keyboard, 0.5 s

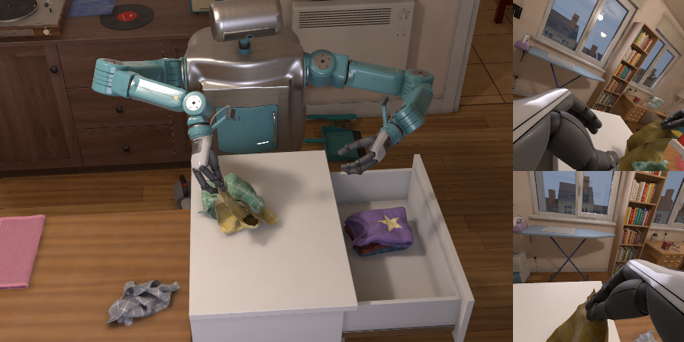R -115 1211 1366, 48 82 -30, -44 -6 -89, 0, tips 13 42 126, 21 49 125, 4 52 126. L 214 1208 1470, -95 32 -4, -4 0 100, 41, tips 15 -19 124, 15 -77 126, 4 -74 126. Base. Camera 1600, -1 65 76, 100 2 0

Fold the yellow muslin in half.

R> r68 k3 q9 l5 L> a16 f12 s10
